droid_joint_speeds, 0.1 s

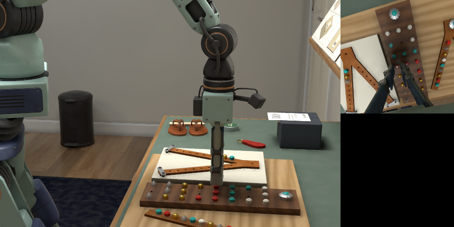R joints 43 46 9 99 -12 36 -8, 445 -303 63, 0 -1 -100, -33 -94 1, 20. Torso joints 403. Base. Camera 119 -1340 498, 20 94 -27, 98 -21 0

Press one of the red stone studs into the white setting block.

[-0.01, 0.06, -0.01, -0.02, -0.01, -0.03, 0.01, 0.86, -0.001, 0.000, 0.000, 0.00]
